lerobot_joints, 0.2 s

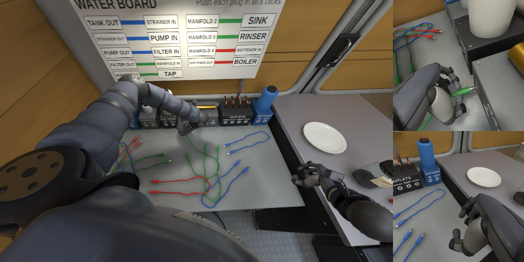R joints 25 82 -56 139 18 -49 110, 419 -241 204, 18 47 -86, 93 -36 0, 14, tips 17 26 107, 17 67 107, 6 44 74, -10 40 66, -22 39 60. L joints 79 29 -124 82 67 -82 -164, 529 296 42, 38 9 -92, 53 -84 13, 3, tips 17 -33 107, 21 -58 109, 7 -45 63, -10 -43 56, -22 -42 51. Torso joints 799. Base. Head 25 54. Camera 116 30 701, 53 25 -81, 42 -91 0
{"right_j1.pos": 25.5, "right_j2.pos": 81.8, "right_j3.pos": -56.3, "right_j4.pos": 138.7, "right_j5.pos": 18.4, "right_j6.pos": -48.8, "right_j7.pos": 110.4, "right_grip.pos": 15, "right_thumb_x.pos": 17.0, "right_thumb_y.pos": 26.3, "right_thumb_z.pos": 106.8, "right_index_x.pos": 17.4, "right_index_y.pos": 67.2, "right_index_z.pos": 107.5, "right_middle_x.pos": 6.2, "right_middle_y.pos": 43.6, "right_middle_z.pos": 74.3, "right_ring_x.pos": -9.7, "right_ring_y.pos": 40.4, "right_ring_z.pos": 66.2, "right_little_x.pos": -21.5, "right_little_y.pos": 39.1, "right_little_z.pos": 59.9, "left_j1.pos": 78.7, "left_j2.pos": 29.4, "left_j3.pos": -123.7, "left_j4.pos": 82.0, "left_j5.pos": 66.8, "left_j6.pos": -81.9, "left_j7.pos": -163.8, "left_grip.pos": 3, "left_thumb_x.pos": 17.5, "left_thumb_y.pos": -33.4, "left_thumb_z.pos": 106.7, "left_index_x.pos": 21.2, "left_index_y.pos": -57.7, "left_index_z.pos": 108.7, "left_middle_x.pos": 6.5, "left_middle_y.pos": -44.8, "left_middle_z.pos": 63.0, "left_ring_x.pos": -10.0, "left_ring_y.pos": -43.1, "left_ring_z.pos": 55.8, "left_little_x.pos": -21.9, "left_little_y.pos": -41.7, "left_little_z.pos": 50.9, "t1.pos": 799.4, "forward.pos": 0.0, "left.pos": 0.0, "turn_left.pos": 0.0, "pan.pos": 24.8, "tilt.pos": 54.3}

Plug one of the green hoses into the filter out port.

{"right_j1.pos": 25.4, "right_j2.pos": 81.9, "right_j3.pos": -56.3, "right_j4.pos": 138.7, "right_j5.pos": 18.3, "right_j6.pos": -48.8, "right_j7.pos": 110.5, "right_grip.pos": 15, "right_thumb_x.pos": 17.3, "right_thumb_y.pos": 26.4, "right_thumb_z.pos": 106.5, "right_index_x.pos": 17.2, "right_index_y.pos": 66.9, "right_index_z.pos": 107.6, "right_middle_x.pos": 6.2, "right_middle_y.pos": 43.9, "right_middle_z.pos": 74.6, "right_ring_x.pos": -10.5, "right_ring_y.pos": 40.5, "right_ring_z.pos": 66.2, "right_little_x.pos": -20.8, "right_little_y.pos": 39.1, "right_little_z.pos": 59.8, "left_j1.pos": 78.7, "left_j2.pos": 29.4, "left_j3.pos": -124.5, "left_j4.pos": 84.1, "left_j5.pos": 64.3, "left_j6.pos": -82.1, "left_j7.pos": -160.7, "left_grip.pos": 0, "left_thumb_x.pos": 20.7, "left_thumb_y.pos": -47.4, "left_thumb_z.pos": 98.7, "left_index_x.pos": 20.8, "left_index_y.pos": -45.1, "left_index_z.pos": 100.8, "left_middle_x.pos": 6.5, "left_middle_y.pos": -44.5, "left_middle_z.pos": 63.6, "left_ring_x.pos": -9.9, "left_ring_y.pos": -42.7, "left_ring_z.pos": 55.9, "left_little_x.pos": -21.2, "left_little_y.pos": -40.8, "left_little_z.pos": 51.7, "t1.pos": 799.4, "forward.pos": 0.0, "left.pos": 0.0, "turn_left.pos": 0.0, "pan.pos": 24.7, "tilt.pos": 54.3}
